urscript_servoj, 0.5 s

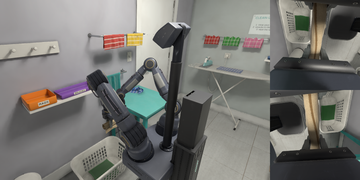R joints -22 44 7 104 -32 47 -36, 414 -20 83, 0 0 -100, 100 -2 0, 28. L joints -10 38 10 110 -37 45 -44, 417 99 82, 0 0 -100, -100 2 0, 30. Torso joints 442. Base. Camera -376 667 796, 62 -67 -40, -73 -68 1
servoj([-0.3863, 0.7687, 0.1297, 1.8218, -0.5611, 0.8140, -0.6218]) # right
rq_move(190) # right
servoj([-0.1671, 0.6591, 0.1735, 1.9243, -0.6392, 0.7875, -0.7752]) # left
rq_move(186) # left
set_torso([0.442])
set_base([0.000, 0.000, 0.0000])

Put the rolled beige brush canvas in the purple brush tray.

servoj([-0.3868, 0.7680, 0.1297, 1.8227, -0.5623, 0.8142, -0.6229]) # right
rq_move(198) # right
servoj([-0.1670, 0.6587, 0.1737, 1.9242, -0.6394, 0.7886, -0.7764]) # left
rq_move(194) # left
set_base([0.001, 0.006, 0.0000])
